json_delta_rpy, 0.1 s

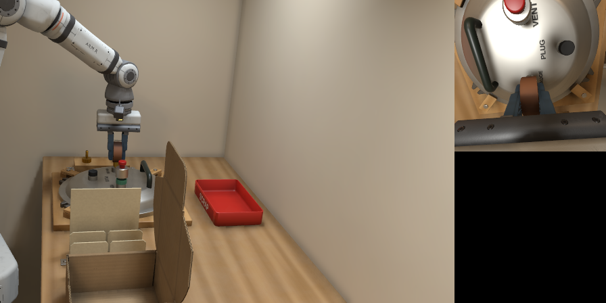R 476 100 109, 0 0 -100, -94 34 0, 21. Camera -118 -1182 615, 57 76 -31, 82 -57 11

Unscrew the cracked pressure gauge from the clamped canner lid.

{"arm": {"position": {"x": -0.1, "y": 0.4, "z": 0.0}, "rotation": {"roll": 0.3, "pitch": 0.1, "yaw": 11.2}, "grip": 0.00}}
